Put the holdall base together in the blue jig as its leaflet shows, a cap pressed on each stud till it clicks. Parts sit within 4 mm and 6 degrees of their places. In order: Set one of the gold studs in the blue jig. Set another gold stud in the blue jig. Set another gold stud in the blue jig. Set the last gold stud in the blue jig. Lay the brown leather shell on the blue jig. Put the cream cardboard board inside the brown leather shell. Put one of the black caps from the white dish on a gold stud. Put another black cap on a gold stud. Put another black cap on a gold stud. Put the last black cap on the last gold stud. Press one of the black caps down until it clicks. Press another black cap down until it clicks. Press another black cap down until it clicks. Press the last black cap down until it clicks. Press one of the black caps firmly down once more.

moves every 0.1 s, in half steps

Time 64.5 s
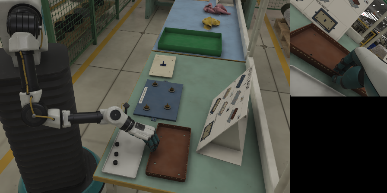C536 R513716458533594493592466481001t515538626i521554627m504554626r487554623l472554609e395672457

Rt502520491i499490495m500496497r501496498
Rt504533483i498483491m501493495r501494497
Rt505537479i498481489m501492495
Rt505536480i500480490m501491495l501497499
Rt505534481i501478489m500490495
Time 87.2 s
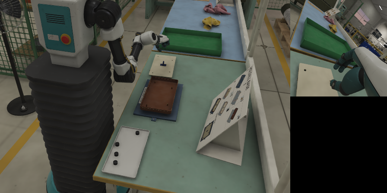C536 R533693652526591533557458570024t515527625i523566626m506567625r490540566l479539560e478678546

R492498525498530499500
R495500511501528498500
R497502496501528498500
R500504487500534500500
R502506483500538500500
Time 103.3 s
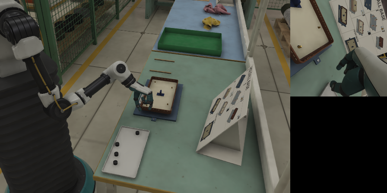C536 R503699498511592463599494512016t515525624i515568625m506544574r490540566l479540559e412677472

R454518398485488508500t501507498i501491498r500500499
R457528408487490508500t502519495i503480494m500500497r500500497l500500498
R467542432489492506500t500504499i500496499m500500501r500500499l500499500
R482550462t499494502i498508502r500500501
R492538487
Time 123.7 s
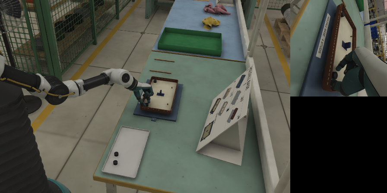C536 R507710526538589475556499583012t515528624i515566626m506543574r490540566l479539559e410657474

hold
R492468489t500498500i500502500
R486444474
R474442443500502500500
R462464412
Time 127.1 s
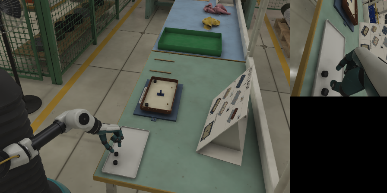C536 R474710447536589472562500578015t515526624i515568626m506543574r490540566l478539559e383667389

R500546502500502502500
R501532504
R500516502
R498506502
hold
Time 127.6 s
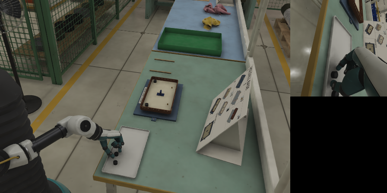C536 R474717447535589472563500578015t515526624i515568626m506543574r490540566l478539559e381670393

Rt500505500i500495500
hold
Ri500494500
Rt500504500i500494500
Rt500503500i500494500
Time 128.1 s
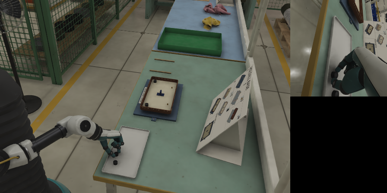C536 R474717447535589472563500578006t515531624i515562626m506543574r490540566l478539559e380670393

Rt500504500i501493500
Rt500503499i501495498m500500499
Rt500506498i501493497m500500497r500500497l501500498
Rt501507498
Rt501510498i501492498m500500497r500500497l501500497
Rt501507499i501494499m500500497r500500497
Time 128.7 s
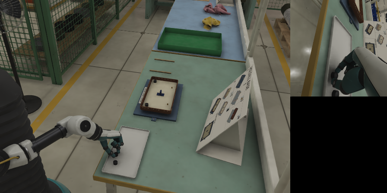C536 R474717447535589472563500578005t515531624i516559625m506544572r490540563l479539557e380670393

Rm500500497l500500498
Rm500500497r500501498l500501498
hold
R500480502
R500450502
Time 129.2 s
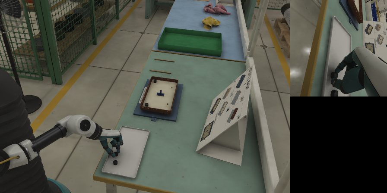C536 R474715447535589472563500578005t515531625i516559626m506544568r490541561l479540555e381670393

R505424520500496500500
R513414547500490500500
R521430578500486500500
R528460601500482500500
R530486617500480500500
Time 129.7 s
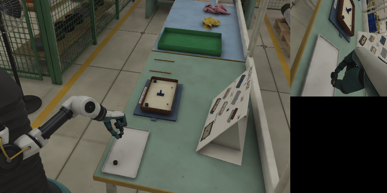C536 R478701462538589475555500583005t515531625i516559626m506544568r490541561l479540555e388673401

R531494623500478500500
R531496623500478500500
R531496619500476500500
R530496617500476500500
R530496617502478498500t502508498i501493498
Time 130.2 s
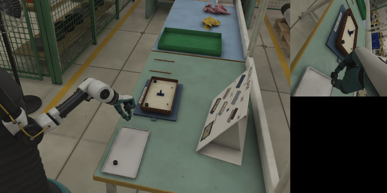C536 R486701491541589482539501592005t515531625i516559626m506544568r490541561l479540555e393677435

R531496619502478498500t502509498m500500499r499501499
R530496617502478500500i501492498r499501498l500501499
R530496617500478500500m500500498
R530496617500478500500
R530496617500478498500r500500499l500500499
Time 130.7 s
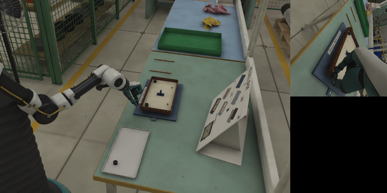C536 R495701519544589490521501598005t516532625i516560626m506544566r490542559l478541554e402669459

R530494617502478498500
R527494605502480498500
R522494588502484500500
R514496559502488500500
R506496529
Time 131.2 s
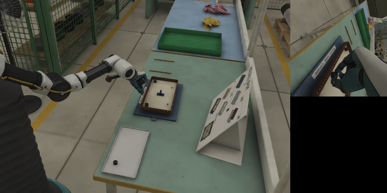C536 R501701541545589496508500600005t516532625i516560626m506544566r490542558l478541553e412654476

hold
Rt501506498i501493498
Ri501494498m500500501r500500501l501500501
hold
Rl501499501
R496496499
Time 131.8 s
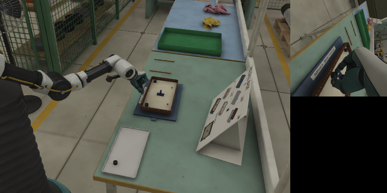C536 R501701541545589497507500600005t516531624i516560626m506544567r490542559l479540554e413653476

hold
hold
hold
hold
B504499500
B511498500
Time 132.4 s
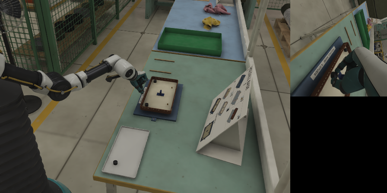C536 R501701541545589497507500600005t516531624i516560626m506544567r490541560l479540554e413653476

B520496501
B527495501
R505502503 B534494501
B539493501
B542492502
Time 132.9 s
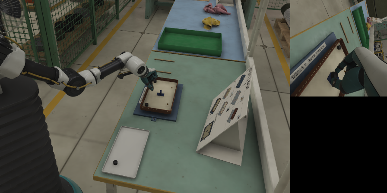C536 R516701550545589497507500600005t516531624i516560626m506544567r490541560l479540554e426653484

B544491502
B545491502
B544492501
B542493501
B537493501
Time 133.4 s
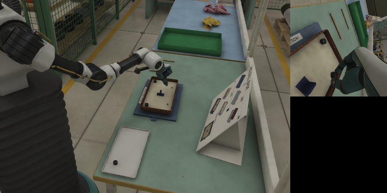C536 R536701563545589497507500600005t516531624i516560626m506544567r490541560l479540554e446653497

B530494501
B524496501
B516497501
B508498500
hold
